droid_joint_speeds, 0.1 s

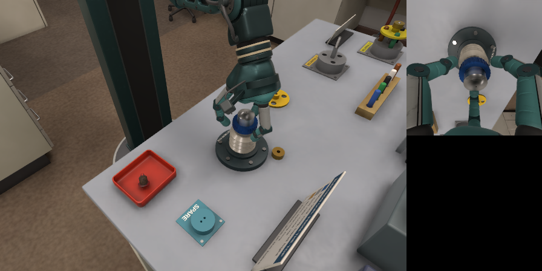R joints 3 22 79 -7 -66 -169, 558 -40 98, -7 1 -100, -97 24 7, 64, tips 0 -40 153, 35 20 152, -35 20 153. Torso joints 836. Base. Camera 831 -360 516, -53 40 -74, 62 79 -2

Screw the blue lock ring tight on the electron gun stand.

[0.00, 0.00, -0.01, 0.00, 0.00, 0.00, 0.58, 0.000, 0.030, 0.000, -0.022, -0.013, 0.000, 0.025, -0.016, 0.000, 0.000, 0.000, 0.000, 0.00]
